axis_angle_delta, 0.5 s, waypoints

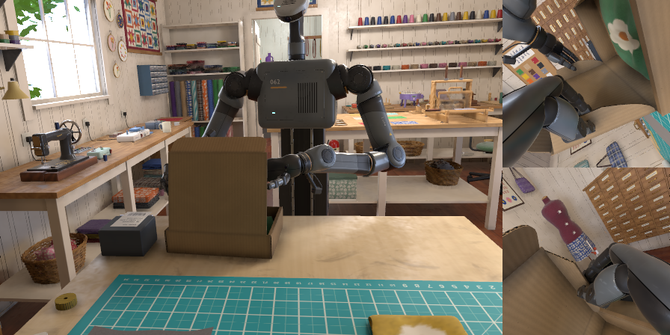R 597 -263 176, 90 28 -32, 29 -96 0, 0, tips 18 40 123, 24 55 125, 6 54 124, -13 53 120. L 583 -8 176, 99 -12 -10, 12 99 0, 0, tips 16 -36 124, 24 -51 125, 6 -52 123, -13 -50 121. Base. Camera 1529 218 470, -93 -26 -24, -26 97 -4

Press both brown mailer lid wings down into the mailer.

right position: -1.1 0.2 -0.4; rotation: 0.07 -0.21 0.98 1.6; gripper: 0.0; thumb: 0.3 1.9 -0.7; index: -0.1 -1.5 -0.6; middle: 0.0 -0.6 -0.3; ring: 0.0 -0.1 0.0
left position: -1.4 -0.4 -0.7; rotation: -0.19 0.53 -0.83 0.6; thumb: 0.5 -2.1 -0.8; index: -0.1 1.2 -0.5; middle: 0.0 0.2 -0.1; ring: 0.0 0.2 -0.1
base: 0.0 0.0 0.1
